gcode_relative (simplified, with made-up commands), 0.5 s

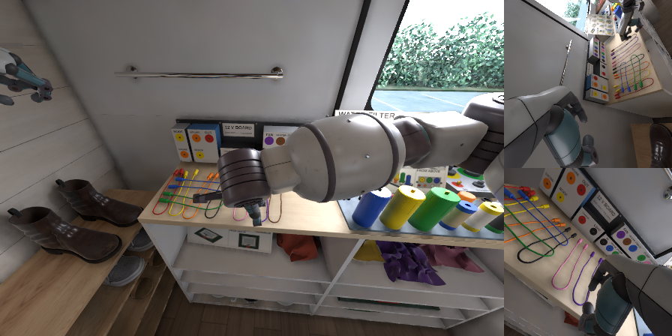R 599 -24 49, -2 -21 -98, 99 -10 0, 14, tips 24 34 133, 26 83 135, 9 54 93. L 694 554 346, 44 25 -86, -51 86 -1, 16, tips 24 -33 133, 26 -84 135, 9 -54 93. Base. Head 0 35. Camera 264 0 453, 81 0 -58, 0 -100 0

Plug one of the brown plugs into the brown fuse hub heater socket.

T1 G91 G1 X16.4 Y-10.1 Z0.2 A-2.0 B1.7 C7.6 S30.2
T1 M100 (thumb) -0.5 -12.1 3.4
T1 M100 (index) -2.0 12.2 3.1
T2 G91 G1 X0.0 Y0.0 Z0.0 A0.0 B0.0 C0.0 S15.7
